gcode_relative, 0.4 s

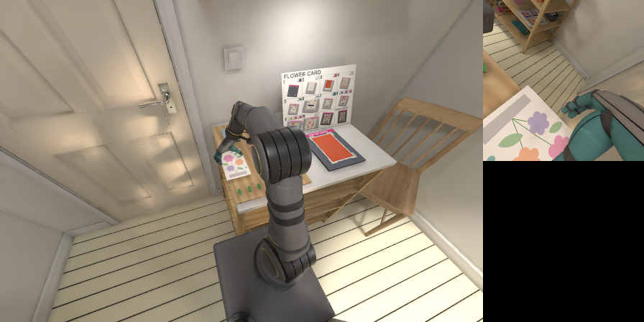R 457 43 57, 0 -23 -97, 1 97 -23, 81, tips 13 -14 101, 18 83 105, 3 86 105. Base. Head -18 50. Camera 13 135 579, 61 -20 -77, -31 -95 0

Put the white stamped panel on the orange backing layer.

G91 G1 X0.0 Y16.2 Z4.3 A-11.2 B0.1 C-0.1 S57.4
M100 (thumb) 0.0 12.4 2.7
M100 (index) -0.1 -13.4 0.0
M100 (middle) 0.1 -14.3 0.1
